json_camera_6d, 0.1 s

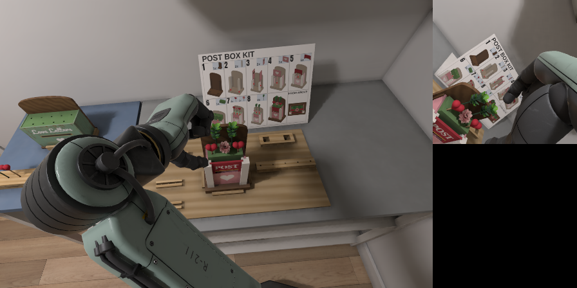R -32 -3 434, 48 31 82, -6 -92 38, 38, tips 19 17 149, 20 96 150, 8 52 90, -13 49 80. Base. Camera 1506, -5 -57 -82
{"arm": {"position": [-0.032, -0.003, 0.434], "rotation": [-0.875, 0.231, 0.426, -0.059, -0.924, 0.379], "gripper": 0.038, "thumb": [0.019, 0.017, 0.149], "index": [0.020, 0.096, 0.150], "middle": [0.008, 0.052, 0.090], "ring": [-0.013, 0.049, 0.080]}, "base": [0.000, 0.000, 0.000]}

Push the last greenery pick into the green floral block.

{"done": true}
